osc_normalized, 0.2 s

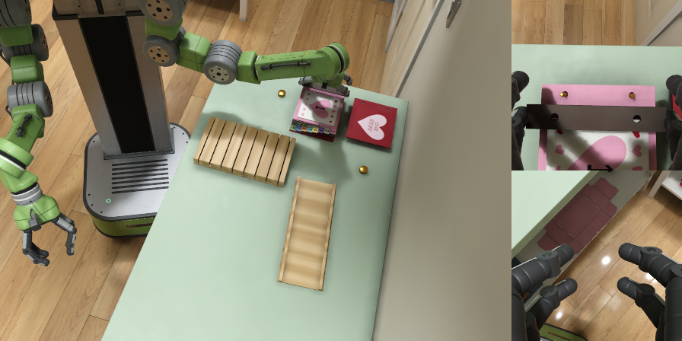R 620 -113 118, 53 18 -83, 32 -95 0, 40, tips 19 -28 146, 18 28 147, -18 28 146, -18 -28 147. L 134 657 77, -45 20 -87, 42 91 -1, 125, tips 19 71 147, 18 -70 147, -18 -74 146, -18 73 146. Base. Camera 1104 228 1219, -51 12 -85, 15 99 6

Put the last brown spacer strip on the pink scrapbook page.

[0.000, 0.000, 0.000, 0.000, 0.000, 0.000, 0.36, 0.000, 0.000, 0.000, 0.000, 0.000, 0.000, 0.000, 0.000, 0.000, 0.000, 0.000, 0.000, 0.000, 0.000, 0.000, 0.000, 0.000, 0.000, -0.99, 0.000, 0.000, 0.000, 0.000, 0.000, 0.000, 0.000, 0.007, -0.002, 0.000, -0.007, 0.000, 0.000, 0.000, 0.000]
